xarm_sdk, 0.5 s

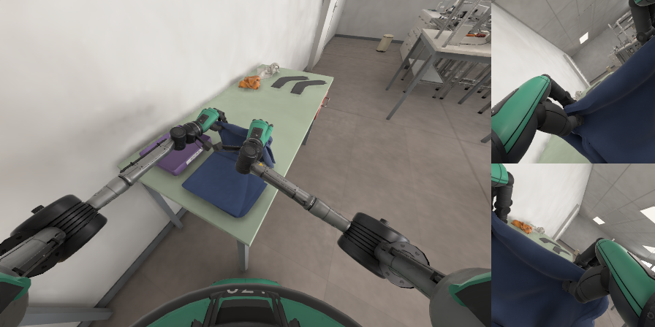R 611 -50 987, 65 -20 -73, 70 -23 68, 3, tips 15 30 124, 21 49 125, 4 48 125, -13 47 122, -28 87 110. L 690 90 981, 61 -41 -68, -56 38 -73, 4, tips 16 -33 125, 21 -51 126, 6 -52 126, -13 -49 122, -28 -49 109. Base. Head 0 46. Camera 100 0 1389, 66 0 -75, 0 -100 0
right.set_servo_cartesian([610.6, -50.3, 987.1, 137.0, -0.5, 72.4])
right.set_gripper_position(29)
right.move_thumb(15.3, 30.1, 124.5)
right.move_index(21.2, 49.0, 125.2)
right.move_middle(4.1, 47.8, 125.2)
right.move_ring(-12.6, 47.0, 121.9)
right.move_little(-27.6, 86.7, 110.0)
left.set_servo_cartesian([690.3, 90.4, 981.4, -132.8, -0.1, -124.2])
left.set_gripper_position(35)
left.move_thumb(16.3, -32.7, 125.2)
left.move_index(21.1, -51.2, 125.9)
left.move_middle(6.4, -52.1, 126.3)
left.move_ring(-13.2, -48.8, 122.2)
left.move_little(-27.5, -48.9, 109.4)
base.move(0.0, 0.0, 0.0)
head.move(-0.1, 45.8)

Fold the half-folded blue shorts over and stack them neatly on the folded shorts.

right.set_servo_cartesian([579.4, -33.0, 971.3, 137.0, -0.5, 72.4])
right.set_gripper_position(0)
right.move_thumb(20.9, 74.3, 100.7)
right.move_index(17.8, 23.9, 110.8)
right.move_middle(5.3, 35.1, 117.9)
right.move_ring(-12.6, 46.8, 121.7)
right.move_little(-27.3, 87.7, 109.6)
left.set_servo_cartesian([658.7, 108.2, 965.7, -132.3, 0.1, -124.2])
left.set_gripper_position(0)
left.move_thumb(21.8, -79.7, 98.7)
left.move_index(18.3, -24.1, 112.2)
left.move_middle(4.8, -37.9, 118.6)
left.move_ring(-12.6, -47.5, 121.2)
left.move_little(-27.6, -49.2, 109.3)
base.move(0.1, 0.0, 0.0)
head.move(0.0, 45.8)
